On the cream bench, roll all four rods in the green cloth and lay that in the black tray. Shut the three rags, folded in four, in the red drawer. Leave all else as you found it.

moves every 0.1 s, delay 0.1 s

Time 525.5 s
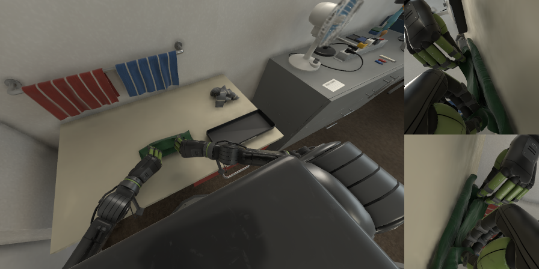C558 R481628324456544579411492455008t516537623i521560626m504559624r487559622l472561610e597603289 L449628308465543583410508458009t516463623i521440624m504439624r488440622l472437610e411612191 E474557

R502500500t500495500l501505500 Li500497501
R502499500t500499500m500501500 L499500499t500501500l500499500
Ri500499500
Rm500499500
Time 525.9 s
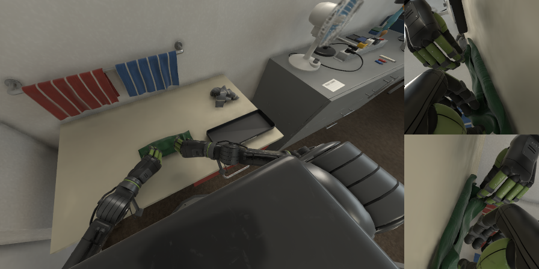C558 R482628324456544579411492455022t515529624i520565625m504565625r487565622l473567610e598603288 L448628307465543583410508458022t515471624i521435626m504435626r488435622l472433609e411612190 E474557

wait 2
R501500499 L500499498
R503499497499500499500 L500499496499500499500
R505498495497500499500 L500499493497500498500
R506498494496500499500 L500498491496500498500
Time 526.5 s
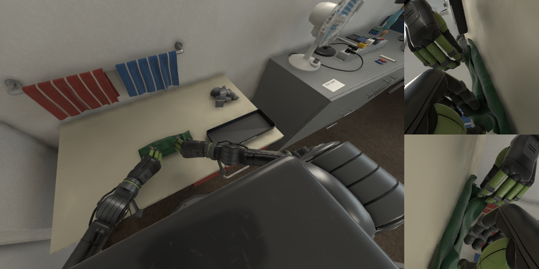C558 R482628323456544578411492455021t515529625i521564625m504565625r487565622l473567610e599602288 L448628306466544583410508458021t515471624i521435626m504435626r488435622l472433609e411611189 E474557

R508498493496500498500 L500497489496500498500
R509497492495500497500 L501497488495500498500
R509496492493500496500 L500496488493500497500
R509495494491500496500 L499494489492500495500
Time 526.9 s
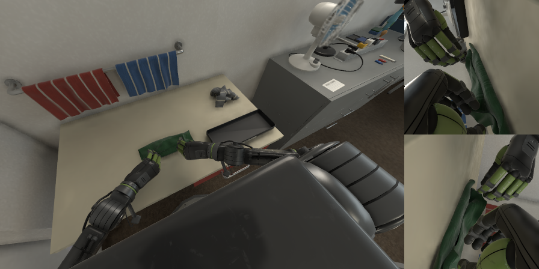C558 R486627320457551575411491455021t515529625i521564625m504565625r487565622l473567610e602599289 L449628302467551580410508458021t515471624i521435626m504435626r488435622l472433609e408609187 E474557

R508494495490501496500 L499494490491499495500
R507493494490501496500 L499493491490499495500
R507491495490501496500 L499491492491499494500
R506491497490501496500 L499491493491499494500
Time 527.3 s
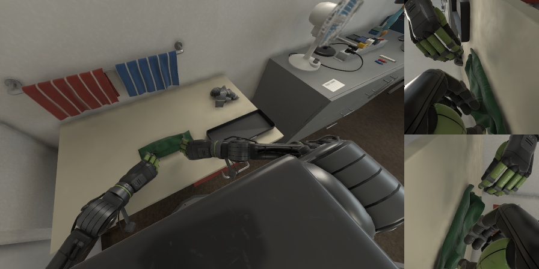C558 R490626317462563567410491457021t515529625i521564625m504565625r487565622l473567610e604593295 L448626296471563572411509456021t515471624i521435626m504435626r488435622l472433609e404606188 E474557

R503491498491501497500 L499492495492499495500
R502492499492501498500 L499492498493499496500
R501493500494500498500 L499493499495499497500
R501495500496500498500 L499494500496499498500e499501506
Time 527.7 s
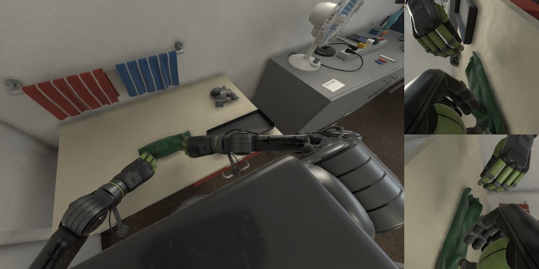C558 R492622315466573559409489460021t515529625i521564625m504565625r487565622l473567610e605588300 L448623294475573563412510453021t515471624i521435626m504435626r488435622l472433609e400604192 E474557

R500497500 L500497500498500499500e501502503
hold
L500500500
hold
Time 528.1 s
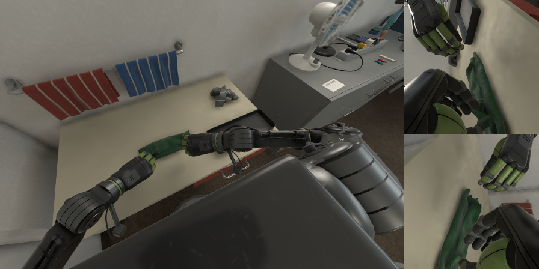C558 R492621315467576556409490461021t515529625i521564625m504565625r487565622l473567610e604587301 L448621294476576561413510453021t515471624i521435626m504435626r488435622l472433609e400605193 E474557

R499499500t500495500i500506500m500505500r500506500l500505500 Lt500505500i500495500m500495500r500495500l500495500
R497498502498500499500 L500498503498500499500
R494497504497500498500 L500496507496500499500
R489495506495499496500m500502500 L500495512494501499500l500498500
R486493508494499494500 L500494515492501499500
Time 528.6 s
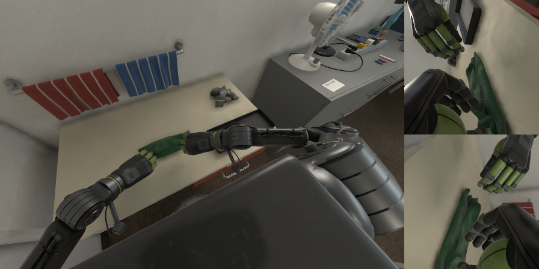C558 R491621316468578554409490461030t515524625i521570625m504569625r487570622l473572610e602587304 L448621295477578558413510452030t515476624i521431626m504430626r487430622l472428609e399605197 E474557

R484492511492499493500 L500492518490501498500
R484493512491499493500 L499492520488501497500
R484493513491499493500 L498493520488501497500
R485494513490499493500 L498494519489501497500
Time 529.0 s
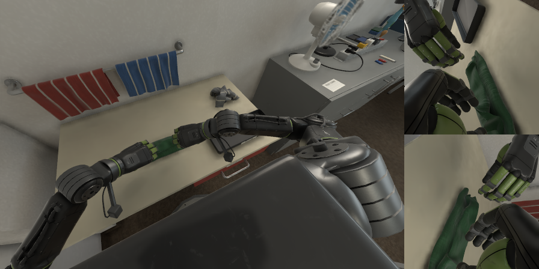C558 R485618320476586544408495460031t515524625i521570625m504570625r487571622l473572610e592589313 L449618302480586547412505453031t515476624i521430626m504430626r487430622l472428609e398606214 E474557

R486495514490499493500 L496495519489500496500
R487496514491499493500 L495496518489500496500
R488498515490499493500 L494497517489500496500
R490499516490500494500 L493499517489500495500
